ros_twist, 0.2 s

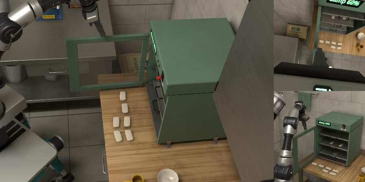R 269 554 281, 23 23 -94, 71 -71 0, 0. Camera 1128 -484 1500, -33 54 -77, 80 59 8

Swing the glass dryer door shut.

twist: {linear: {x: -0.138, y: 0.090, z: -0.016}, angular: {x: 0.00, y: 0.00, z: 0.00}}
gripper: {position: 0.000}
